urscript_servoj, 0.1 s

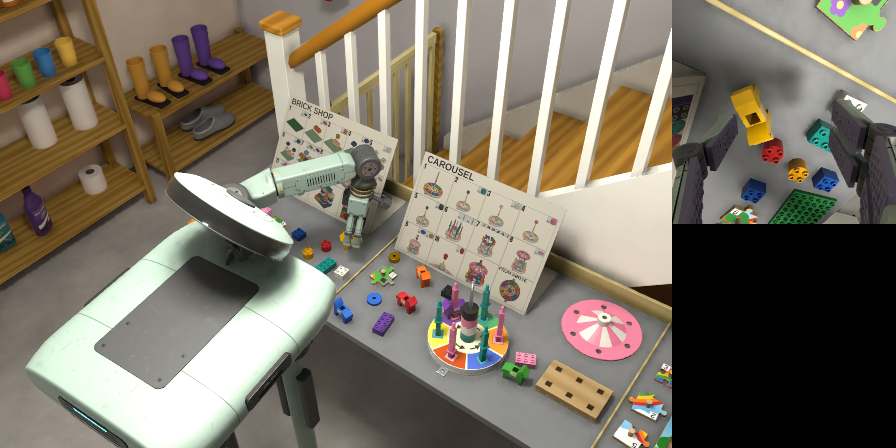R joints -62 106 85 101 74 101 29, 687 110 91, -11 11 -99, -93 -36 7, 78. Torso joints 571. Base. Camera -495 -733 1448, 59 45 -67, 56 -82 -6
servoj([-1.0857, 1.8493, 1.4782, 1.7693, 1.2915, 1.7619, 0.5063])
rq_move(89)
set_torso([0.571])
set_base([0.000, 0.000, 0.0000])

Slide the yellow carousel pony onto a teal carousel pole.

servoj([-1.1237, 1.8427, 1.4615, 1.7780, 1.2831, 1.7163, 0.3870])
